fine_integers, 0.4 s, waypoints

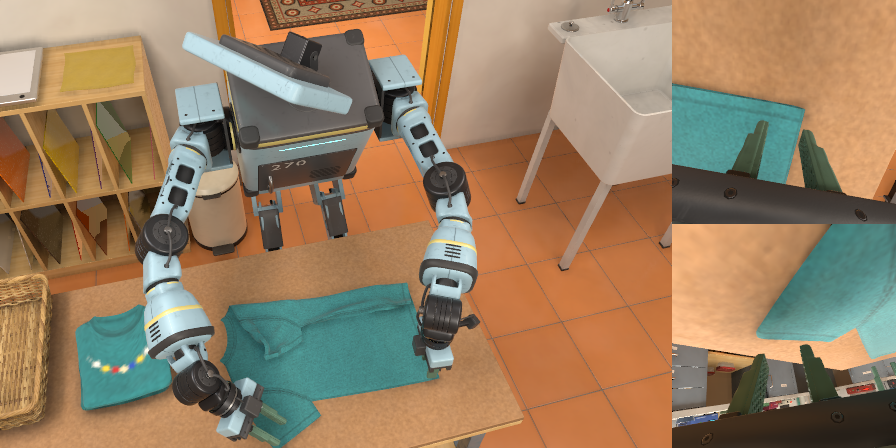R 743 -219 841, 34 64 -69, -88 48 1, 35. L 684 142 842, -1 0 -100, 99 -11 -1, 34. Base. Camera 1260 -228 2048, -64 17 -75, 26 97 0
74313,-21945,84092,-12218,20657,5286,3490,68378,14176,84240,-23362,-20894,104,3404,0,0,0

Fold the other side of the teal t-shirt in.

74366,-21879,81645,-12313,20612,5327,3490,68433,14278,81545,-23375,-20889,65,3405,7,3,0
